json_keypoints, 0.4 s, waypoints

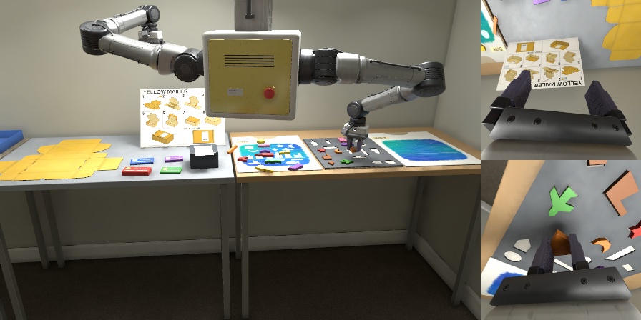R 346 -398 67, 0 0 -100, 39 92 0, 29. L 366 515 446, 0 0 -100, 0 100 0, 94. Base. Camera -1267 -189 613, 92 17 -36, 18 -98 -1
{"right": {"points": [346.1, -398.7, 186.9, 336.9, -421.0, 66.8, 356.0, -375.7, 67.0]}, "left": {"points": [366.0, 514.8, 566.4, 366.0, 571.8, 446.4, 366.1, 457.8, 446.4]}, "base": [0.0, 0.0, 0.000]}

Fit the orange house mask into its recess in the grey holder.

{"right": {"points": [339.2, -453.1, 186.7, 322.7, -467.9, 66.8, 355.6, -439.6, 66.7]}, "left": {"points": [365.9, 514.7, 566.7, 365.9, 571.7, 446.7, 365.9, 457.7, 446.7]}, "base": [0.1, 0.0, 0.000]}
